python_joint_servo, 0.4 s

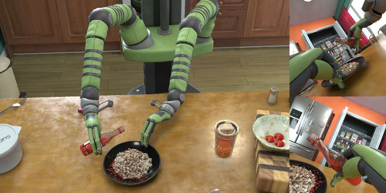R joints 10 55 -14 66 143 28 -148, 949 -427 79, 67 10 -73, 74 -14 66, 22, tips 14 25 148, 22 65 143, 6 58 144. L joints -33 83 -26 50 -24 -30 28, 893 -238 27, 57 -44 -69, -55 43 -72, 8, tips 15 -26 147, 23 -49 144, 6 -50 144. Torso joints 365. Camera 1958 -346 1139, -77 8 -63, 13 99 -3
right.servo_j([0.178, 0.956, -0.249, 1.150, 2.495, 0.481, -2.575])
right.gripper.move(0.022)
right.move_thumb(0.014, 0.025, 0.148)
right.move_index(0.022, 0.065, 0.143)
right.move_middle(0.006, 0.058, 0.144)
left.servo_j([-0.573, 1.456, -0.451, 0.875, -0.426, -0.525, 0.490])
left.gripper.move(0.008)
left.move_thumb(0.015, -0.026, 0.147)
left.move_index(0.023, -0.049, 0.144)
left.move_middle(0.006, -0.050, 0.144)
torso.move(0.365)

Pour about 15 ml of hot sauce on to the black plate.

right.servo_j([0.268, 0.767, -0.136, 1.465, 2.407, 0.551, -2.328])
right.gripper.move(0.006)
right.move_thumb(0.017, 0.054, 0.145)
right.move_index(0.021, 0.049, 0.139)
right.move_middle(0.006, 0.049, 0.141)
left.servo_j([-0.572, 1.458, -0.450, 0.873, -0.428, -0.523, 0.491])
left.gripper.move(0.000)
left.move_thumb(0.015, -0.029, 0.147)
left.move_index(0.022, -0.047, 0.143)
left.move_middle(0.006, -0.048, 0.143)
